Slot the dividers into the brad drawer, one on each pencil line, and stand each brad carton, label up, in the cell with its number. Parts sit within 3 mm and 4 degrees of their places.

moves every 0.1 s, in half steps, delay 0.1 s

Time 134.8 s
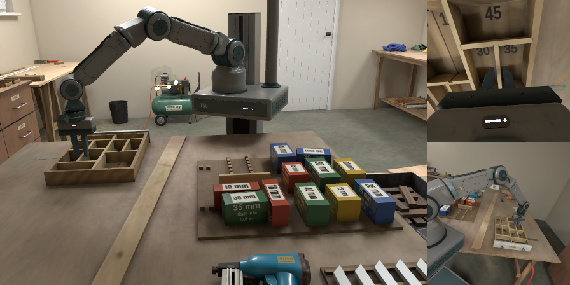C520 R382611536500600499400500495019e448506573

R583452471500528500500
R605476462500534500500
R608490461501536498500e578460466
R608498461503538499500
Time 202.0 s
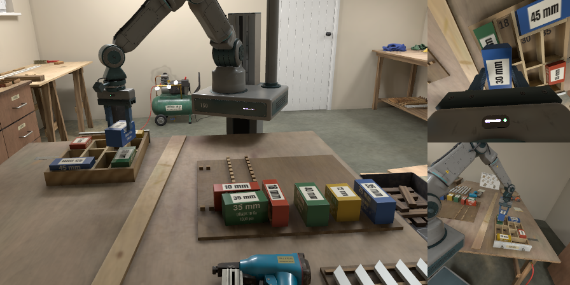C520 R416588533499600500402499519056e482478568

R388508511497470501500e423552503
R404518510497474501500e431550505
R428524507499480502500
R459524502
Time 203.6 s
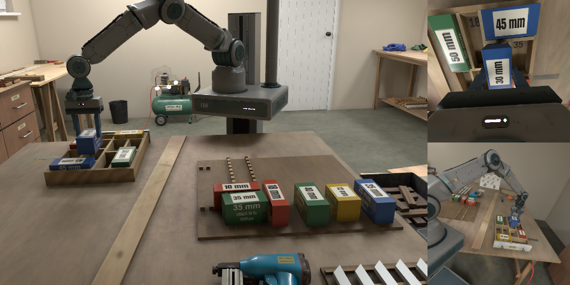C520 R391596536500600500400500495056e460494569

R500526500
R500532500
R500538500
R500544500
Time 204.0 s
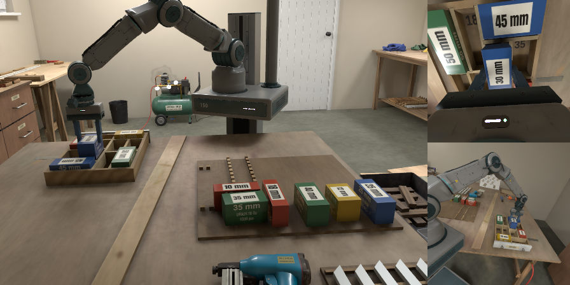C520 R391601537500600500400500495056e459496569

R502540501
R500528500
R502516501
R500506500
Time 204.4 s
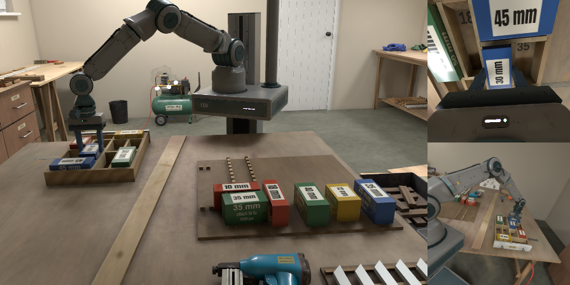C520 R391610537500600500400500495056e457501567

hold
hold
R500502500500500500510
R500502500500500500503
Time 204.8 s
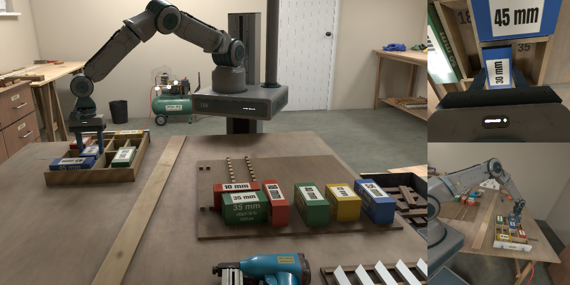C520 R391611537499600499400499495056e456502567

R499486502
R499460502
R515442496
R540442486
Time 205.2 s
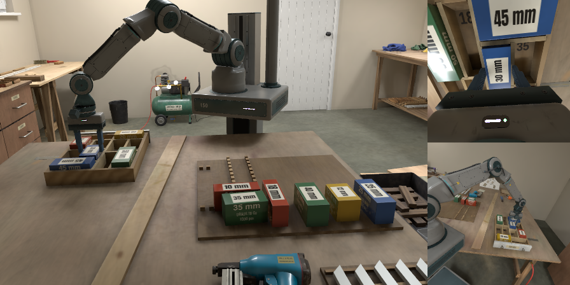C520 R390607537499600499400499495059e457500568

R568454473501502498500
R588472465501504498500e567460481
R600486462500504500504
R606496460
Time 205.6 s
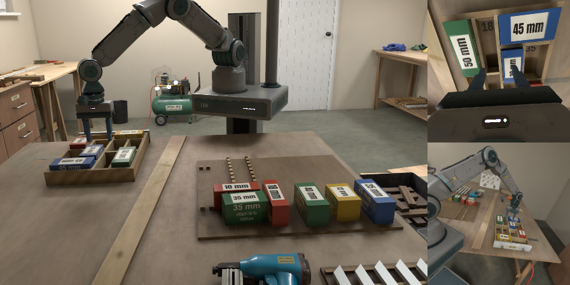C520 R403598532500600499400500496059e467490567

R605498462502502501500
R603500461503504499500
R604500459501504498500
R605500462500504500500
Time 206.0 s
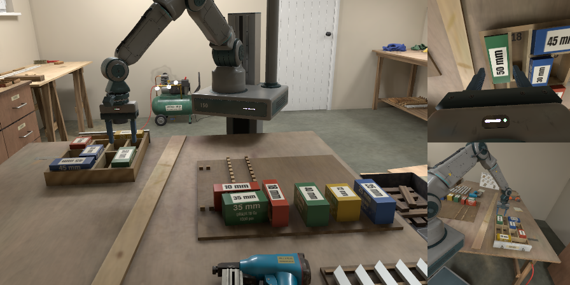C520 R425597524499600500400499499063e482484563

R605500462500504500500e570488487
R605500462e570492487
R603500461501502498500e567494490
R603500461500504500500
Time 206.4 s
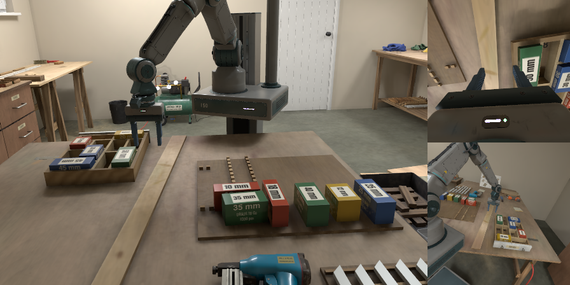C520 R447597515499600500400499501063e496481561

R603500461500504500500
R605500462
R603498461501504498500
R603500461
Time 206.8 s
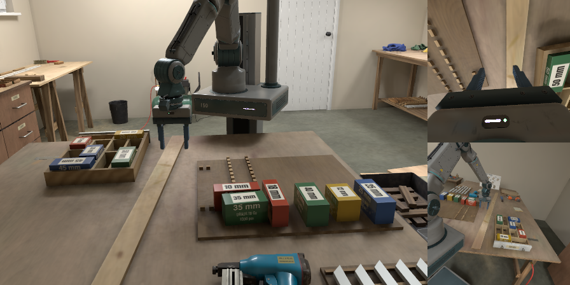C520 R469597507499600500400499504063e509481560

R606500460500504500500e564510495
R606500460e566514496
R603500461500504500500e563516497
R603500461e557518496
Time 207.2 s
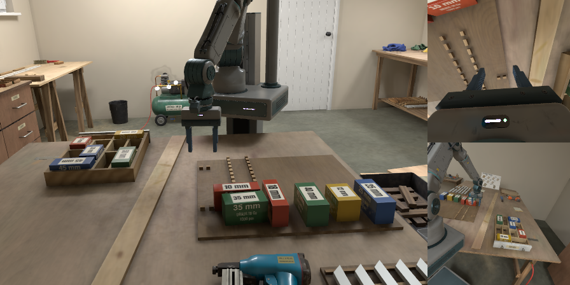C520 R491597499500600500400500506063e522482559

R603500461500504500500e555520495
R605500462e555524497
R603500461498504499500e553526496
R603500461
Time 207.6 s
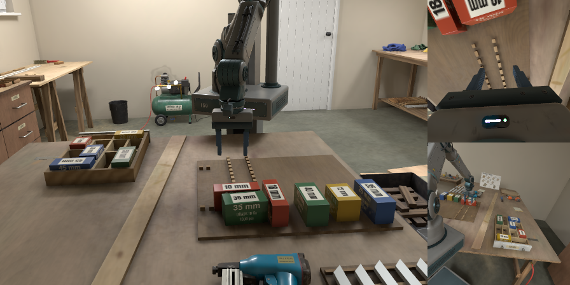C520 R512597490499600500400499509063e535487558

R603500461500504500500
R603502461
R603500461500504500500
R603500461
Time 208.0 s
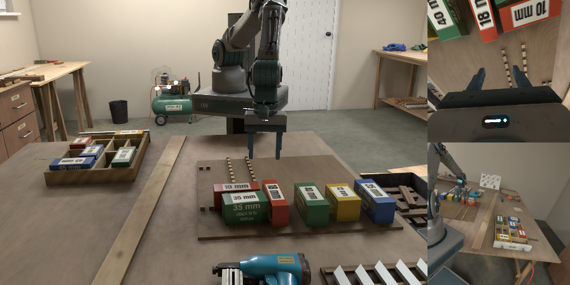C520 R534597482499600500401499511063e545494557

R603500461498504499500
R603500461
R595500464501502498500
R582500468501502498500
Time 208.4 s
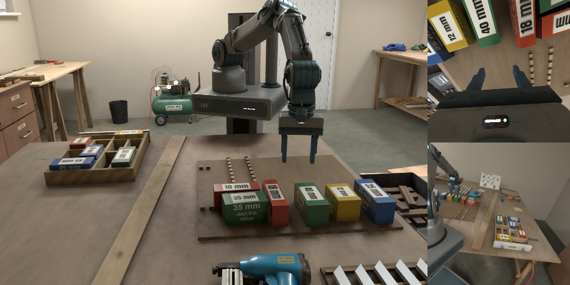C520 R556597474499600500401499514063e552505555

R558502477
R536500486498502499500
R516500494
R505498498
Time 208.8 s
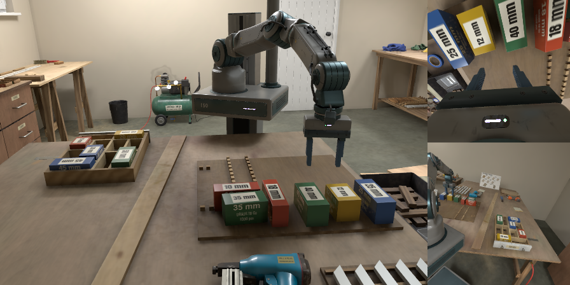C520 R569597469500600500401500515063e554515552

hold
hold
R500500500
B501500501
B509500507
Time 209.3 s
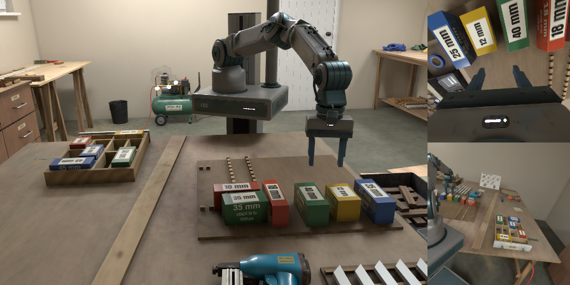C520 R570597468500600500401500516063e554516552

B523500520
B539501534
R502502496 B551502543
B556502547
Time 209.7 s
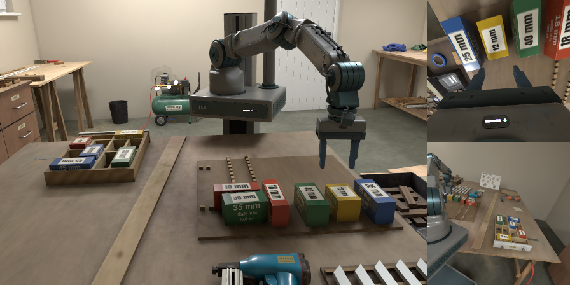C520 R578597462500600500400500509063e556516546

B554502545
R499500502 B547502540
B534501530
B518500515
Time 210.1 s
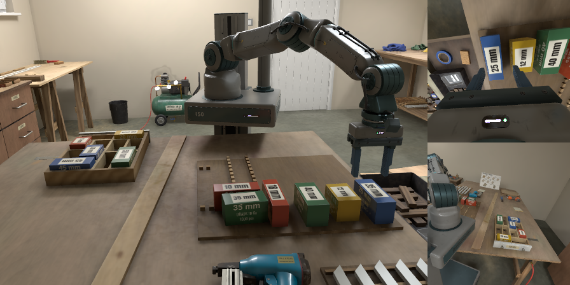C520 R594597451500600500400500496063e561516531

R497498501
hold
hold
R500500500
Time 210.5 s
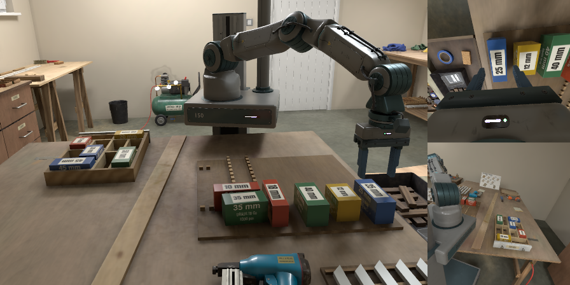C520 R596597450500600500400500495063e562516528

hold
hold
hold
R500510500
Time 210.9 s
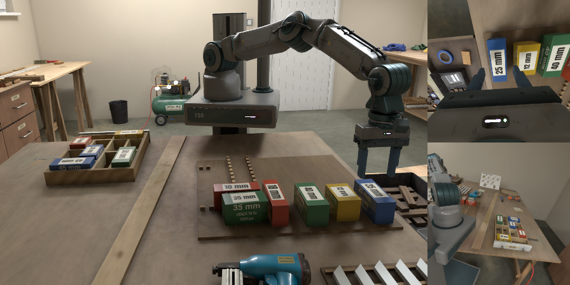C520 R596597450500600500400500495063e562516528

R500522500
R500538500
R500548500
R500544500
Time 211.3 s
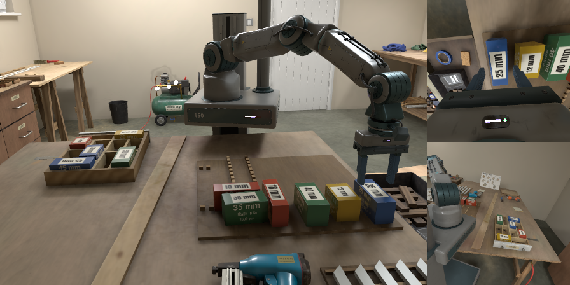C520 R596603450500600500400500495063e563518527

R498534499
R498520499
R499512502
R500504500
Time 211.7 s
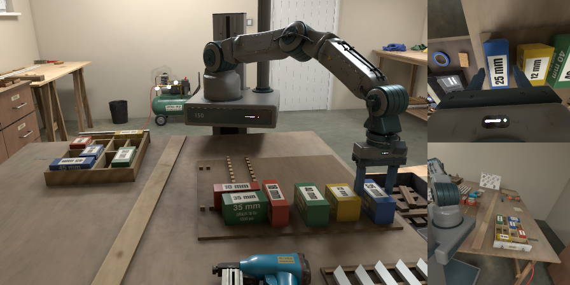C520 R596609450500600500400500495063e563523526

hold
R498500499
hold
R500498500500500500460
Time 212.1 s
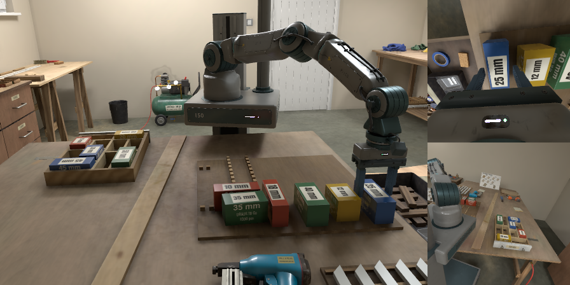C520 R596610450500600500400500495063e563523526

R500498500500500500460
R498500499500500500460
R497500501500500500490
R500492500500500500490
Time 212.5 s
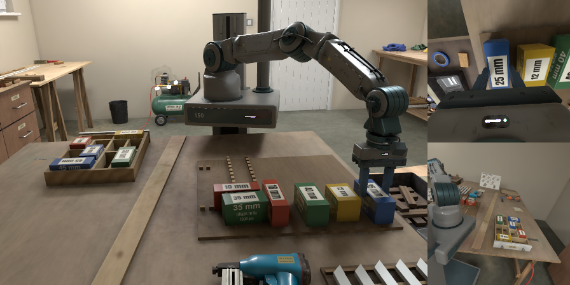C520 R596610449500600500400500495045e563523526

R500478500500500500490
R500450500
R497420501
R481408511500504500500
